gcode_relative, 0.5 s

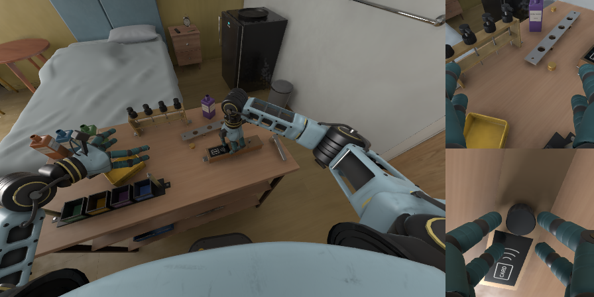R 488 -98 55, 0 0 -100, -89 -45 0, 34, tips 19 -25 131, 19 25 131, -19 25 131, -19 -25 131. L 440 247 192, 76 -47 -44, -56 -82 -9, 112, tips 19 66 131, 19 -66 131, -19 -66 131, -19 66 131. Base. Camera 124 -9 568, 57 -8 -82, -14 -99 0

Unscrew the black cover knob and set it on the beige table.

T1 G91 G1 X18.2 Y-5.7 Z0.6 A0.0 B0.2 C-62.7 S33.9
